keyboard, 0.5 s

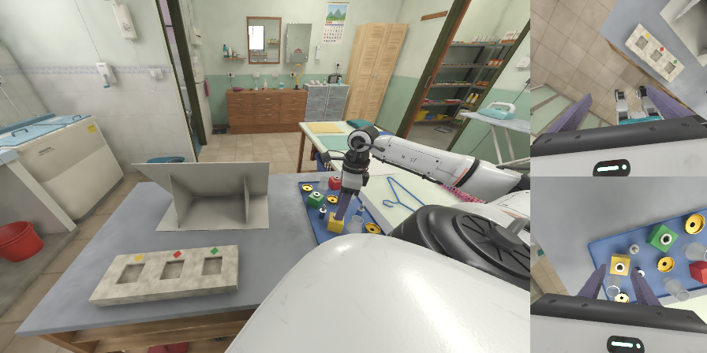R 257 440 438, 0 100 -1, 37 1 93, 58. L -348 144 45, 0 100 0, 62 0 78, 128. Base. Head -52 34. Camera 536, 0 57 83, 100 0 0

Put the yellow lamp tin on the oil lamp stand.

R> d1 f6 w1
